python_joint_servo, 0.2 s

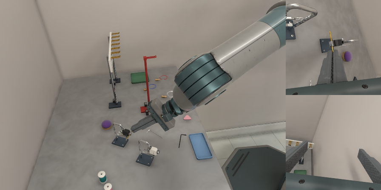R joints 139 20 -117 115 51 -47 -98, 676 50 640, 84 40 -37, 51 -82 28, 128. L joints 65 79 -120 117 -10 -69 27, 489 608 79, 66 50 -57, 57 17 80, 2. Torso joints 821. Camera -49 1059 769, 58 -56 -59, -73 -67 -8
right.servo_j([2.428, 0.357, -2.043, 2.012, 0.889, -0.812, -1.710])
right.gripper.move(0.128)
left.servo_j([1.139, 1.373, -2.103, 2.046, -0.170, -1.199, 0.467])
left.gripper.move(0.002)
torso.move(0.821)

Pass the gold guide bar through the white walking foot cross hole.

right.servo_j([2.428, 0.358, -2.044, 2.012, 0.888, -0.812, -1.711])
left.servo_j([1.132, 1.328, -2.091, 2.070, -0.149, -1.261, 0.463])
left.gripper.move(0.000)
